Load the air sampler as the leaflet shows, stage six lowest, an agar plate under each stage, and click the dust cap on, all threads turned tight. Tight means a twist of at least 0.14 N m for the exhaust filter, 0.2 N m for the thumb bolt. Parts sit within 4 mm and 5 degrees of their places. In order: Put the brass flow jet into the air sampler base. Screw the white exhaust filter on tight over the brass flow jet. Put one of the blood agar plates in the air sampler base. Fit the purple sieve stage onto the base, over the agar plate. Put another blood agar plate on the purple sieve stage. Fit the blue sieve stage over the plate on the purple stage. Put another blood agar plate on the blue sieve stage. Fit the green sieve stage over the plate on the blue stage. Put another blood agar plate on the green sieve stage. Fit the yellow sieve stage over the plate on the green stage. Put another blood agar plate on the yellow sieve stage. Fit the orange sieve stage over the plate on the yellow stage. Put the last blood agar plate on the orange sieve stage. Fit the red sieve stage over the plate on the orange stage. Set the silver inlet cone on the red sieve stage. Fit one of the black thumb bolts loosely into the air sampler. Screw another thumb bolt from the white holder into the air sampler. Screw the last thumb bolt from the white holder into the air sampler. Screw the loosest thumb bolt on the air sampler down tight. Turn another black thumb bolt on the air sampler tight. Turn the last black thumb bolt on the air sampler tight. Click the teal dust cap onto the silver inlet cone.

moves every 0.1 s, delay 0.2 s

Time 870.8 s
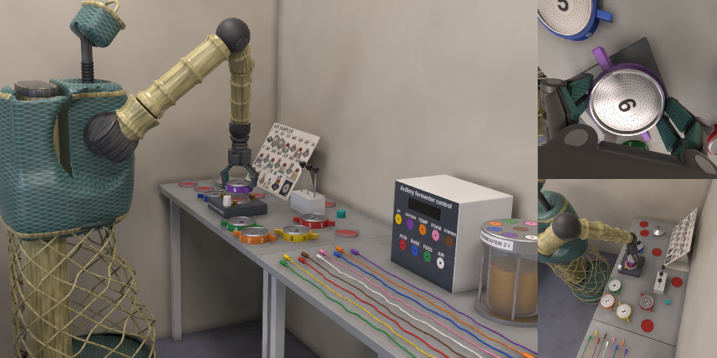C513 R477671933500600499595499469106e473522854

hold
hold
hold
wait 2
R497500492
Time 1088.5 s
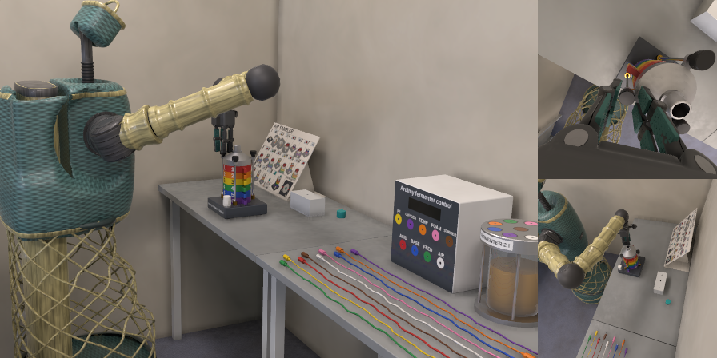C513 R461634936500600499564500423030e498557823

R501481500500498500500e496492498
R505476500500494500500e497495496
R509477499500489500500e499499494
R512484499500485500500e500501495
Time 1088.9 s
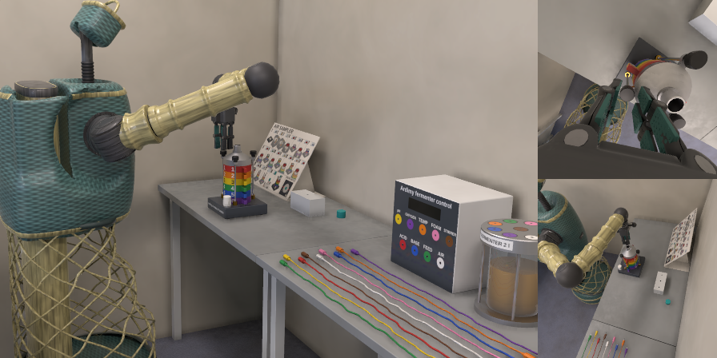C513 R461629936500600500565500424030e497555822

R513492499500483500500e502505496
R514496499500482500500e503508496
R514498499500482499500e503508496
R514500499500482499500e503509497
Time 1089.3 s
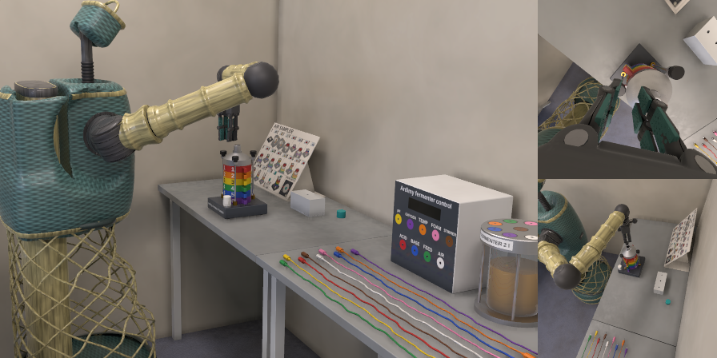C513 R466622936500600499579500439030e497556820

R514501499500482500500e503509497
R514502500500482500500e503509497
R514502499500483500500e503509497
R513501499500483499500e502507497
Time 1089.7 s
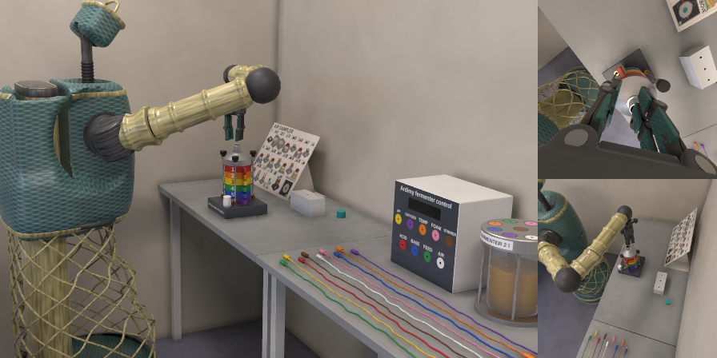C513 R472622935500600499593500463030e498560818

R513502499500482499500e502508498
R513504499500482500500e503510498
R514505500500482500500e503510498
R515505500500482500500e503509498
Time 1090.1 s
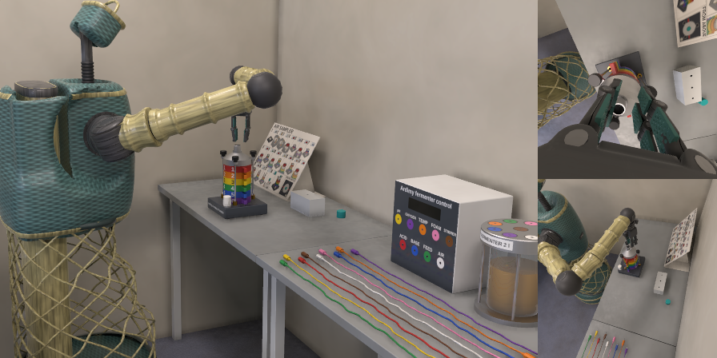C513 R479622935500600499599500490030e500563816

R514506499500483500500e503510497
R513507499500483499500e503510496
R512508499500484499500
R510507499500486500500
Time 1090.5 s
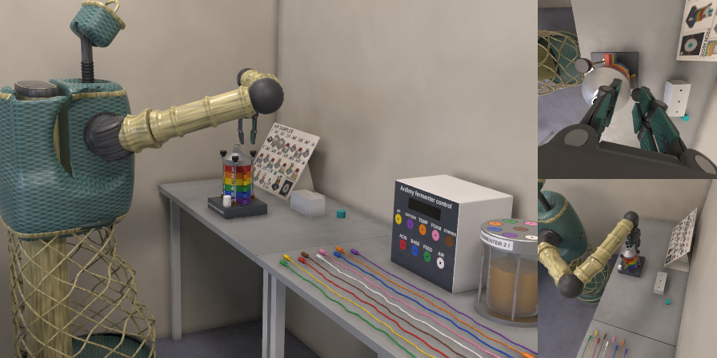C513 R485625934499600499599501517030e501568815

R508506500500490500500
R505504500500493500500
R503502500500490500500
R501501500500474499500e502508500
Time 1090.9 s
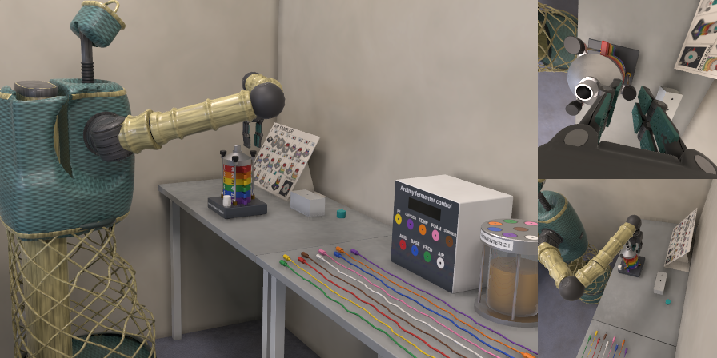C513 R490628934500600499593501537030e502571814

R500500500500459499500
R500500500500453500500e503511500
R499500501500452500500
R499500501500452500500e503511501
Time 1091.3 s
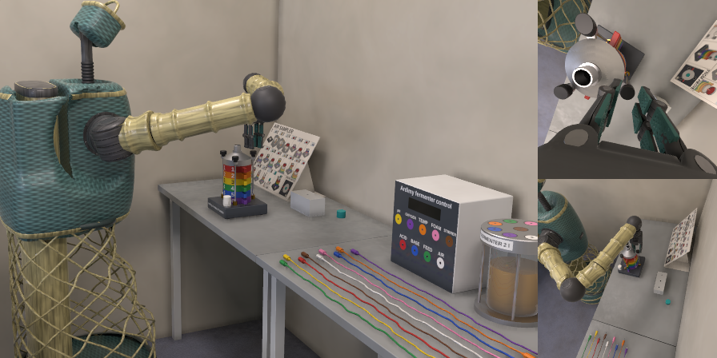C513 R491629934500600499573501569030e502573814

R499500500500452500500
R500500500500452500500e502509501
R500500500500452499500
R500500500500452499500e502510500
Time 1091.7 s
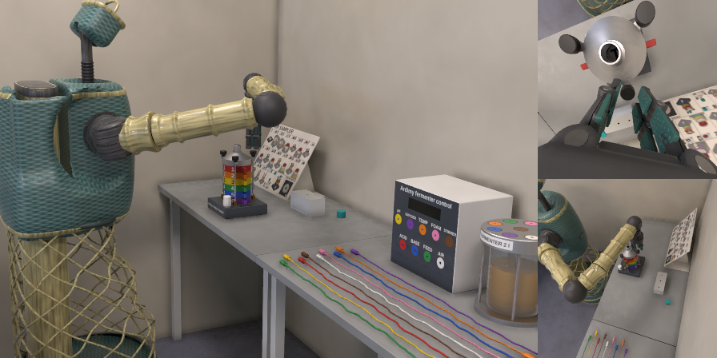C513 R490629934500600499508501600030e504578814

R500499500500452500500
R500500500500452500500e502510501
R499500501500452500500
R499501501499452500500e502509501
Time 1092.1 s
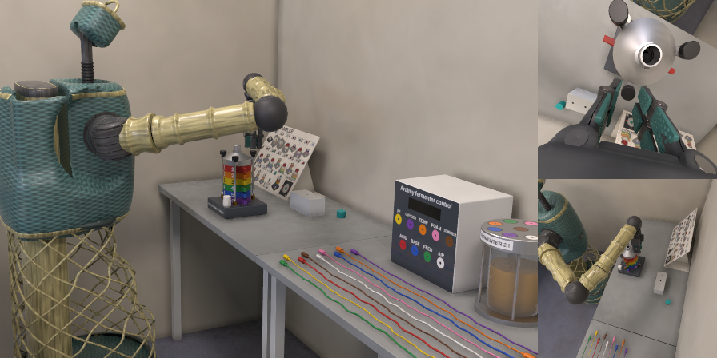C513 R491629934500600499439501579030e504581815

R500499500500458500500
R500500500500477500500
R500500500500493499500
hold
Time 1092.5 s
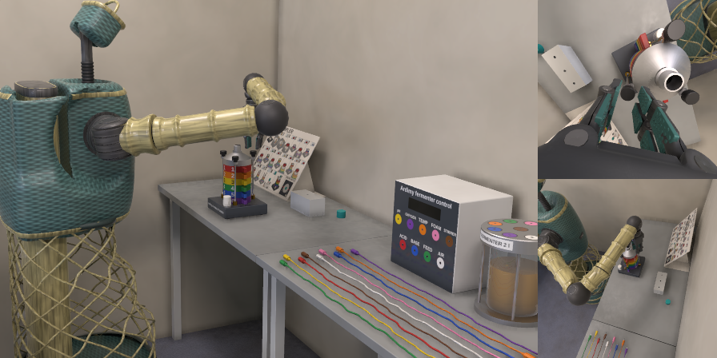C513 R491629934500600499402500522030e505585815

hold
hold
R499504501
R499508501
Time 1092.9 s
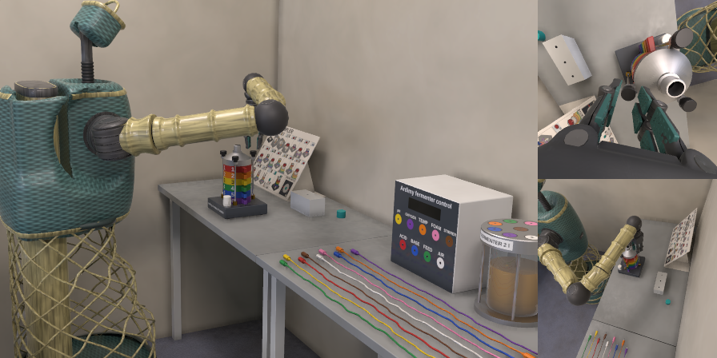C513 R491629934500600499401501516030e505584815

R499510501e501507502
R499508501e501507502
R499505501
hold
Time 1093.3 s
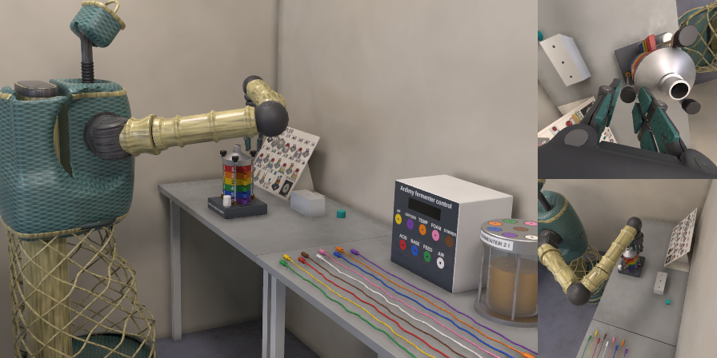C513 R490632934500600499401501516030e505586815

hold
R500499500500500500485
hold
hold
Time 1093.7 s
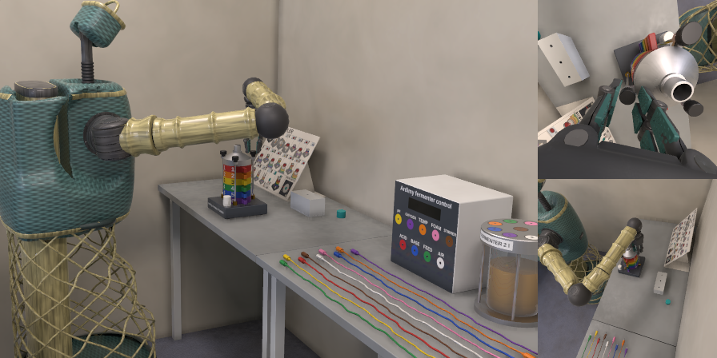C513 R490633934500600499401501516030e505587816

hold
R500500500500504500500
R500500500500522500500e500499499
R500500500500541500500
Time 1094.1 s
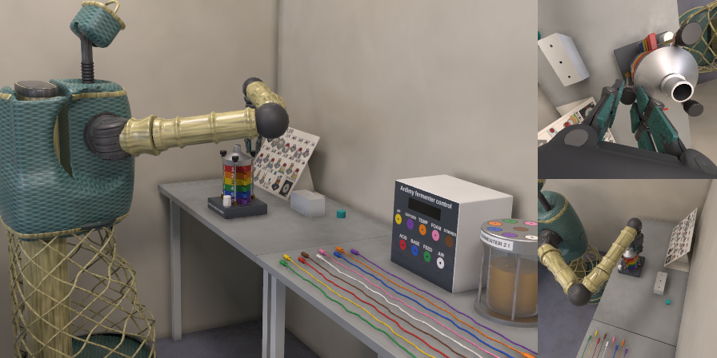C513 R490633934500600499401500516023e505587816

R500500501500550501500e499493499
R500500501500551500500e499494500
R499500501500551500500
R499500501500551500500e499493499
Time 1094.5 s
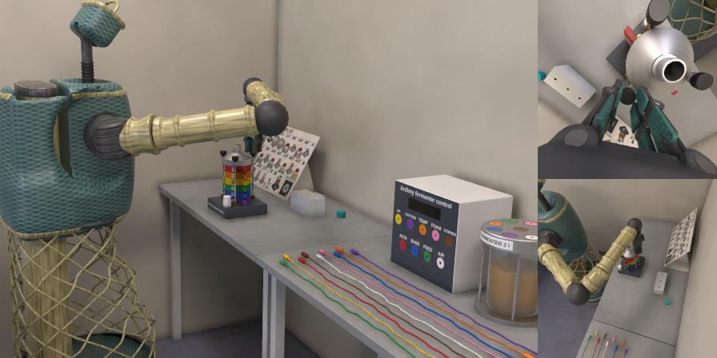C513 R490633934500600499422501563023e505585815

R499500501500551500500
R499500501501552500500e498492500
R499500501501552500500e498493500
R499500501500552500500e498492500
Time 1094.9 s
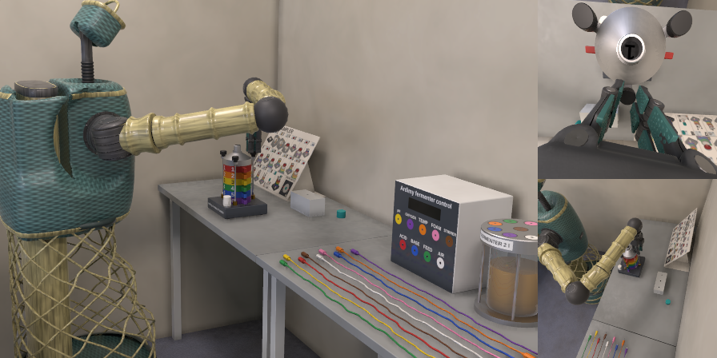C513 R490633934500600499489501599023e504581815

R499500502500551500500e498491501
R499500502501551500500e498492500
R499500502501552500500e498491499
R500500502500552500500e498491500
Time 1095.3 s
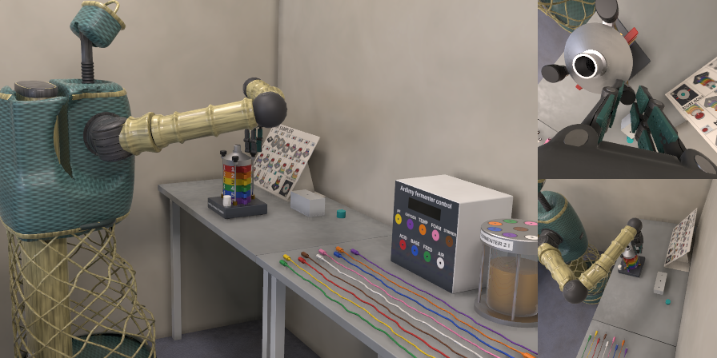C513 R490633934500600499562501578023e504577815

R500500502500551500500
R500500502501551500500e497489500
R500500502501551500500e498492500
R500500502500552500500e498492500
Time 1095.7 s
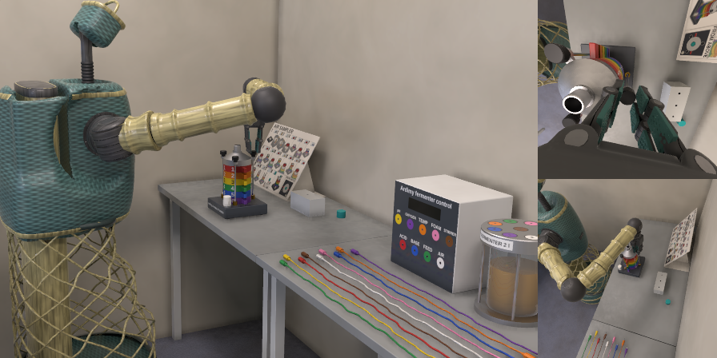C513 R490633934500600498599500511023e502573815

R500500502500552500500
R500500502500552500500e497489500
R500500502500551499500e497490500
R500500502500551499500e496488501
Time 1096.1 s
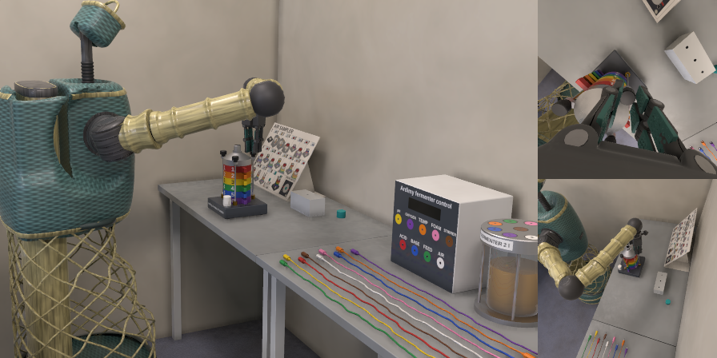C513 R490633934500600499578500438023e501568815

R500500502500552500500e496488501
R500500502500552500500e496488501
R500500502500551500500e496487501
R500500501500548500500e496488501
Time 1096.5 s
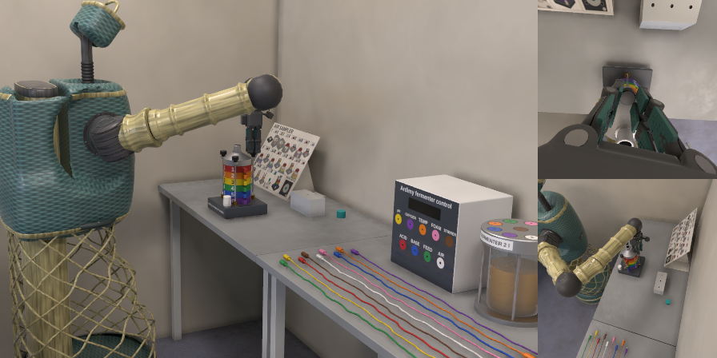C513 R490633934500600499511499401023e500564815

R500500501500530500500
hold
hold
R500500501500500500500
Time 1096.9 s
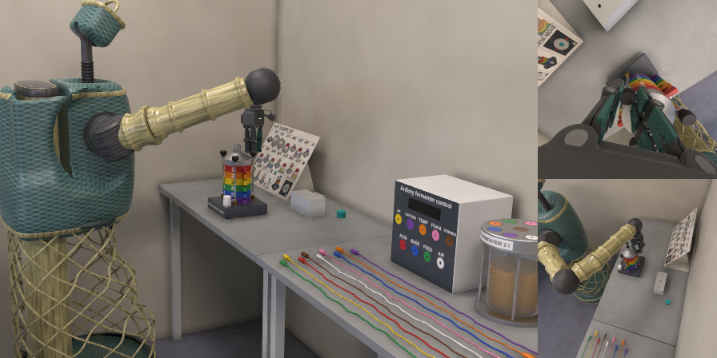C513 R490633934500600499449499414023e498559815

hold
R500500501500500500510
R500500501500500500507
hold
hold
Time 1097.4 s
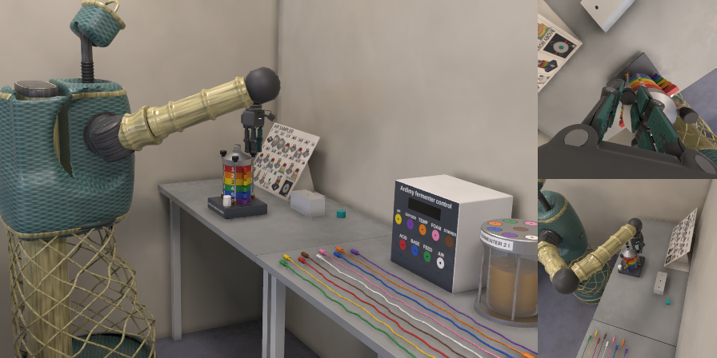C513 R490633934500600499448499415029e498559815

R499500500500496500500
R499499500500478500500e502506499
R500498501500458500500e504511499
R500499501500449500500e505513499
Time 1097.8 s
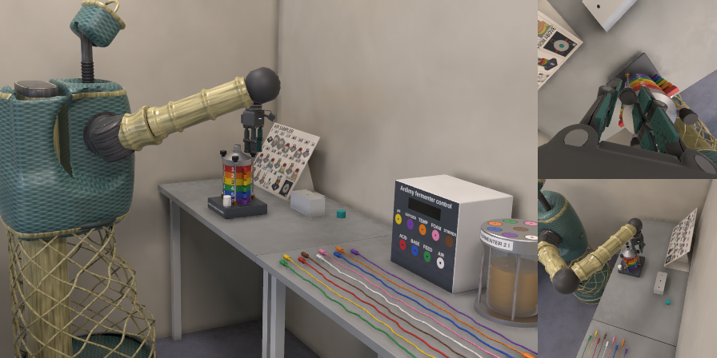C513 R490633934500600499454499411030e498559815

R500500500500448499500e504512499
R500500500500449499500e504513498
R500500500500449500500
R500500500500448500500e504512499
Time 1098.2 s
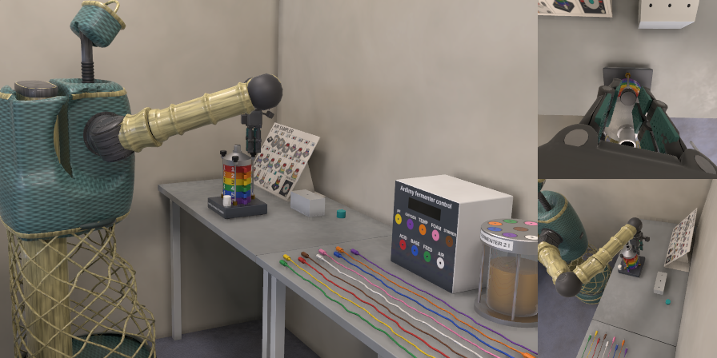C513 R490633934500600499527499404030e500564815

R500500500500448500500
R499500500500448500500e503511500
R499499500500449500500e504514499
R500500500500449500500
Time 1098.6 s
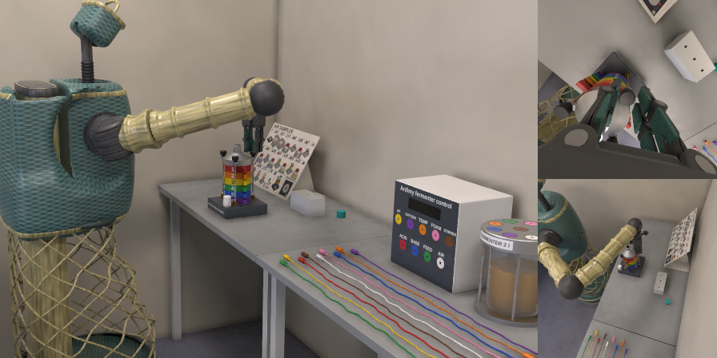C513 R490633934500600499587500451030e501569815

R500500500500448499500e503511500
R499500501500448499500
R499500501499448500500e503511502
R500499500499448500500
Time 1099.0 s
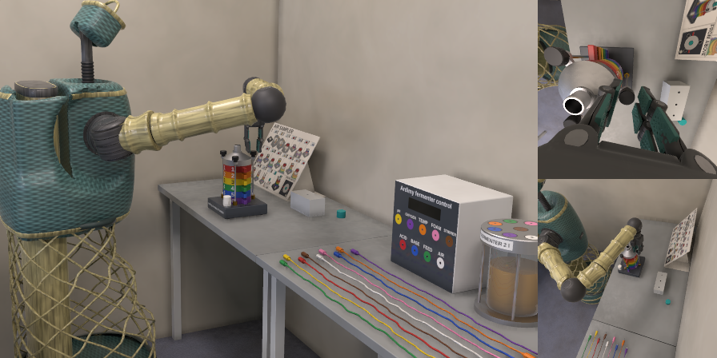C513 R490633934500600499596500527030e503574814

R500501500500449500500e502510500
R500500500500449500500
R500500500500448500500e502509500
R499499501500448500500e503512501
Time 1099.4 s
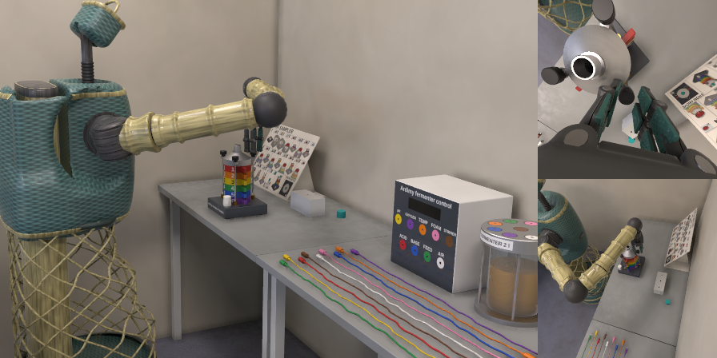C513 R490633934500600499549501587030e504578815

R499500500500449500500
R500500500500449500500e501506500
R500500500500448500500e502511500
R500500500500450500500
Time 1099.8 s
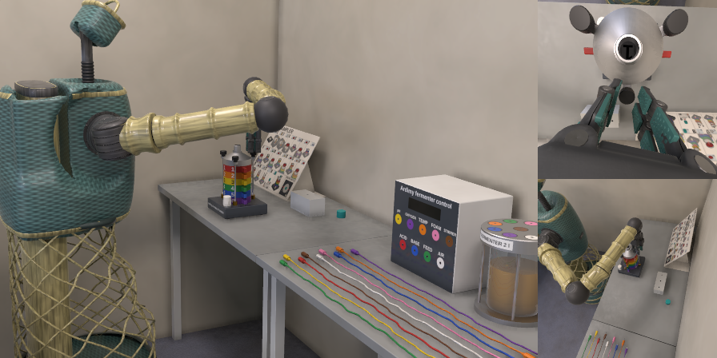C513 R490633934500600499473501596030e505582815

R500501500500468500500
R499502500
R499501500500498500500
hold
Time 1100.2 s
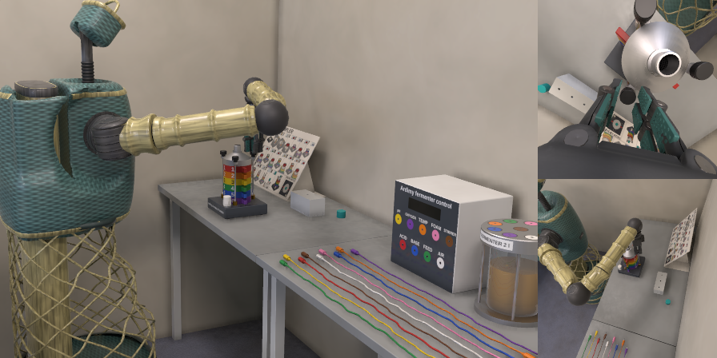C513 R490633934500600499424500565030e505584815

hold
R499500500500501500485
hold
hold
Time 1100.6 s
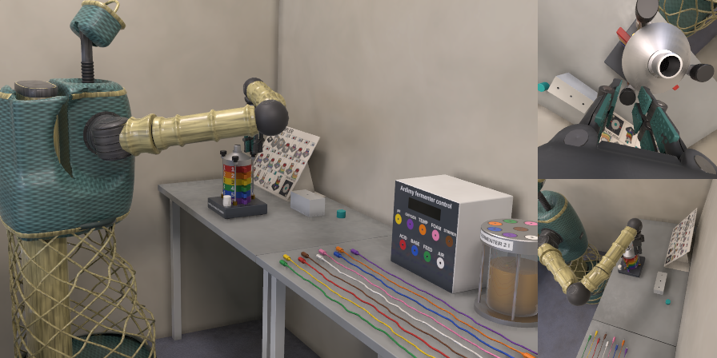C513 R490633934500600499424500565030e505584815

hold
R500500501500502500500e500502501
R500500501500519500500e500501500
R500500500500539500490e499495500
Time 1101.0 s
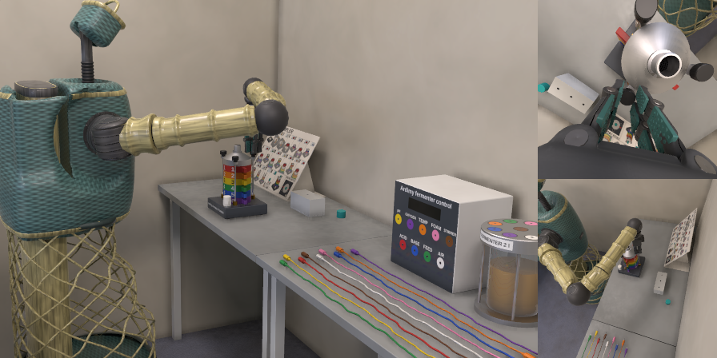C513 R490634934500600499425500566022e505584815

R500500500500550500500e499493499
R500500500500552500500e499494498
R500500500500551500500
R500500501500551500500e498491500
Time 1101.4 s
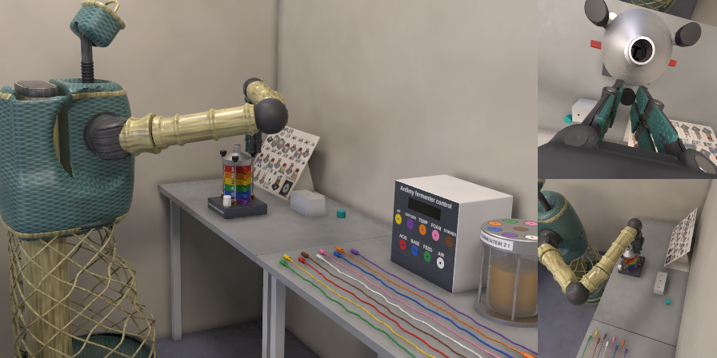C513 R490634934500600499474501597022e505583815

R500500501500552500500e499494499
R500500501500552500500
R500500501500551500500e498491500
R500500501500551500500e498493500
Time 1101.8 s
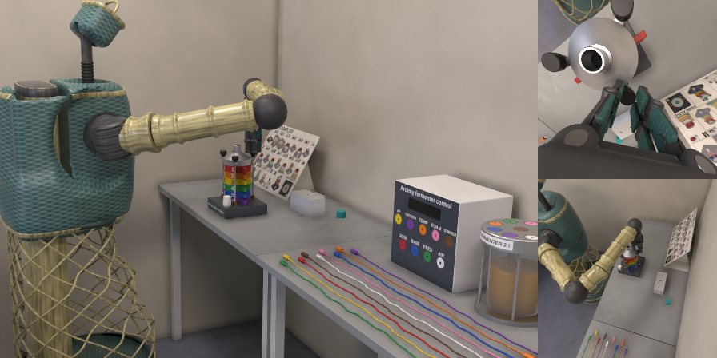C513 R490634934500600499550501587022e504580815

R500500501500552500500e498492500
R499500501500552500500
R499500501500551500500e498491499
R499500501500551500500
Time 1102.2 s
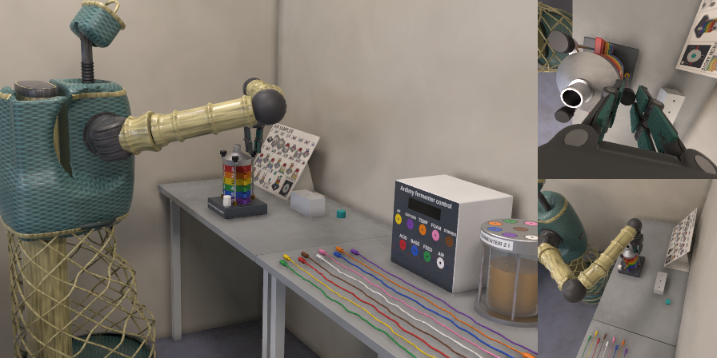C513 R490634934500600499596500526022e503576814

R499500501500551500500e497489501
R499500501500552500500e498492500
R499500501500552500500
R499500501500551501500e497489500
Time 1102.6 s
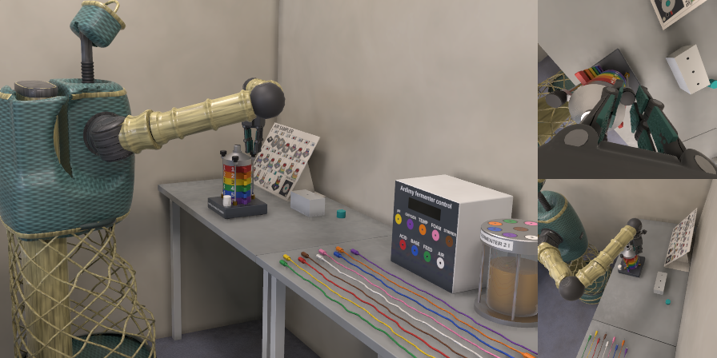C513 R490634934500600499587499451022e502571814

R499500501500551501500e497491500
R499500501500552500500e497490500
R499500501500552500500
R499500501500551500500e496488500
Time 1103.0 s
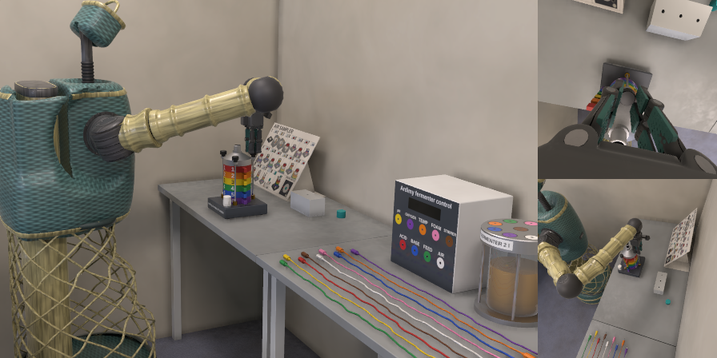C513 R490634934500600499527499404022e500566815

R499500501500551500500
R499500501500551500500e495487501
R499500501500552500500e496489501
R499500501500550500500
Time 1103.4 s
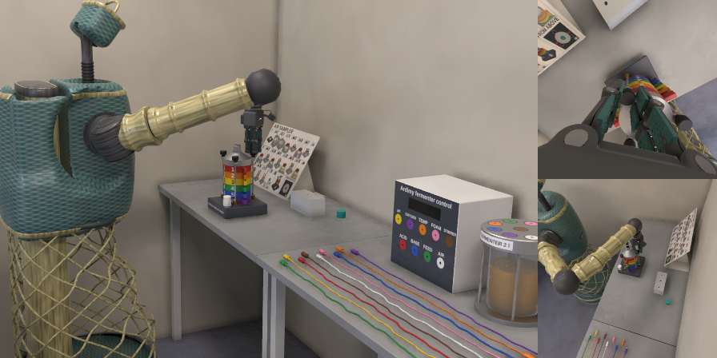C513 R490634934500600499451499413022e498560815

R499500501500532500500e497492501
hold
hold
R499500501500500500500
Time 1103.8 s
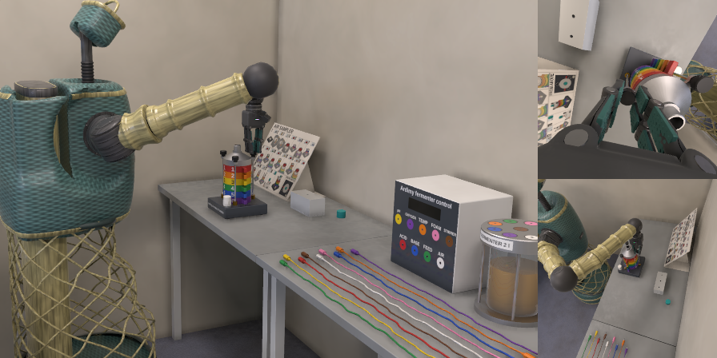C513 R490634934500600499411499454022e497555816

hold
R499500501500500500510
R499500501500500500508
hold
R500500500
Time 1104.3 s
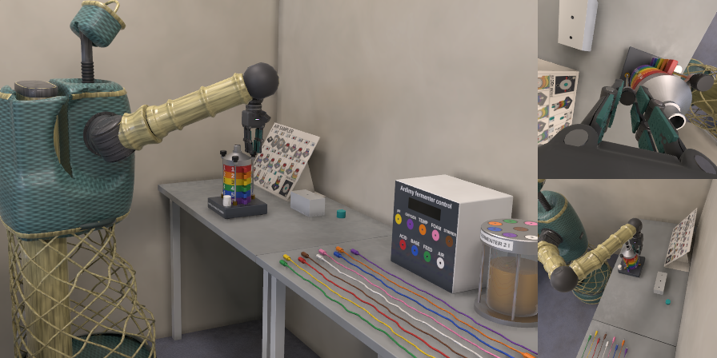C513 R490634934500600499411499454031e497555816

R500500500501497500500
R500499500501480500500
R500498500500460500500e504511498
R500498500499451500500e506515499
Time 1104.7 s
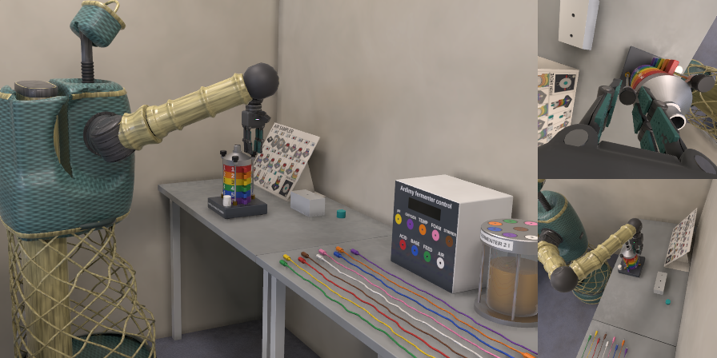C513 R490634934500600499414500449030e497556816

R500500500500449500500e506516499
R499500500500448500500
R499500500500448499500e504512500
R500500501500449500500e505514500
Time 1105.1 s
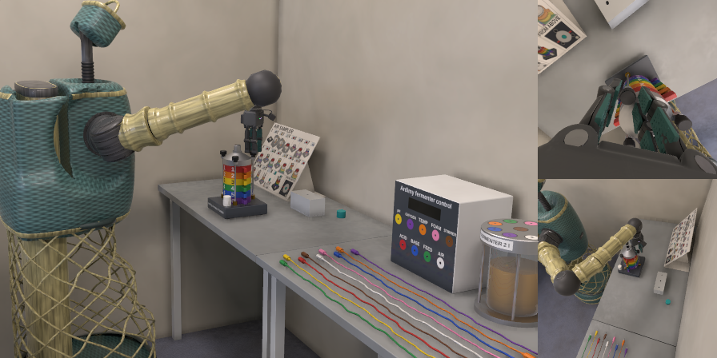C513 R490633934500600499470499404030e499561815

R500500500500449500500e504513500
R500500500500449500500e504512499
R499500500500449500500e504513499
R500500500500448500500
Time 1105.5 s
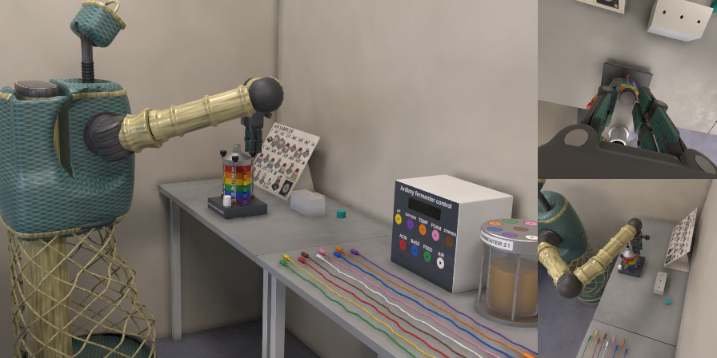C513 R490633934500600499546499411030e501566814

R500500500500448499500e503511499
R500499501500449499500
R500500500500449500500e503511501
R499500500500449500500e503512501
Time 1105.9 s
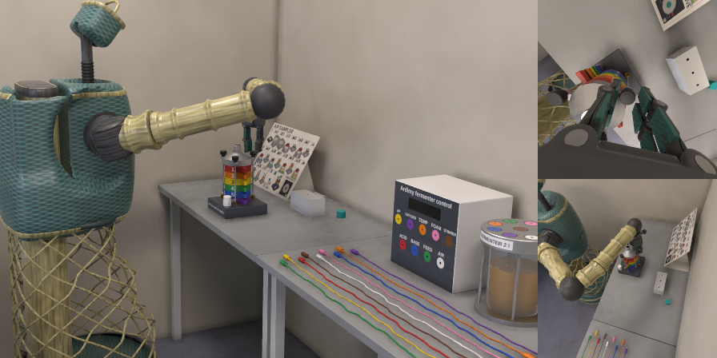C513 R490633934500600499595500470030e502571814

R499501500500449500500e503512500
R500500501500449500500
R500500501500448499500e502508501
R499500500500448499500e502510501
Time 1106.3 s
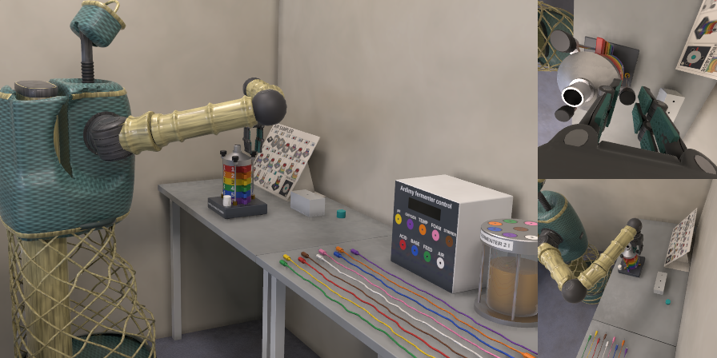C513 R490633934500600499589501546030e503576814

R500500500500449500500e502510501
R500500500500449500500e502510501
R499499500500449500500
R499500500500448500500e502509500
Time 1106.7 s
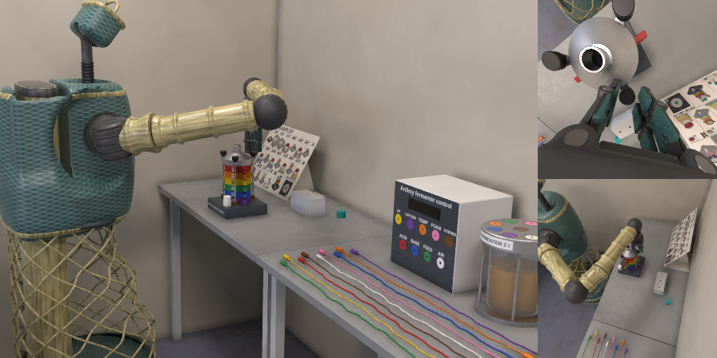C513 R490633934500600499531501595030e504580815

R500499500500448499500
R500500500500449499500e501507502
R500500500500452500500e501508502
R500501500500468500500
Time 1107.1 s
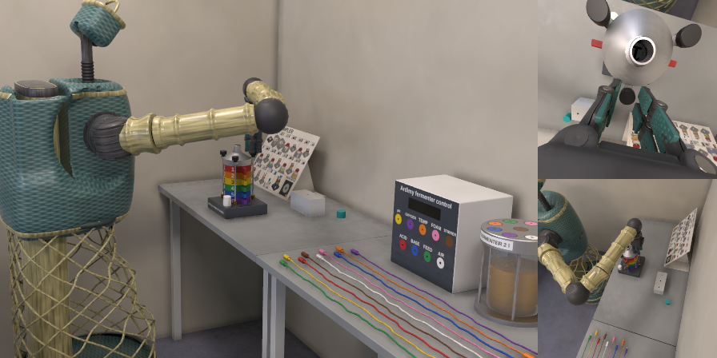C513 R490633934500600499454501589030e505583815

R500501500500488500500
hold
hold
R500500501500500500484
